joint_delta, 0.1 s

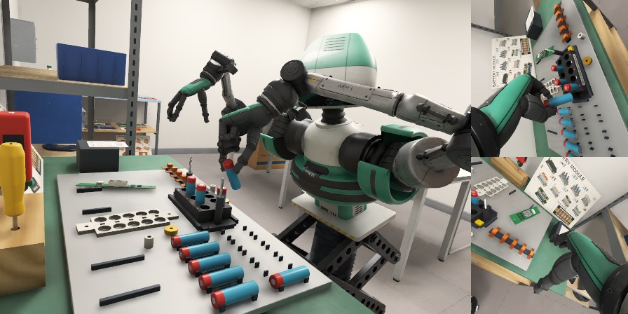R joints 130 89 -69 129 -86 95 -140, 421 -308 185, 0 0 -100, 100 0 0, 96, tips 15 -12 123, 21 106 124, 4 106 125, -13 107 122, -28 104 102. L joints 140 50 -93 122 90 -70 1, 496 84 146, 39 31 -87, -42 90 14, 6, tips 15 -32 124, 15 -62 125, 7 -45 63, -10 -42 56, -22 -42 51. Torso joints 120. Base. Camera 821 587 313, -54 -81 -24, -84 52 13

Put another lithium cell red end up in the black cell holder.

R500501500500500500499500t500500500 L541401476551339466671494t502480493i503518494m500500501r500500500l501500500 B500500500
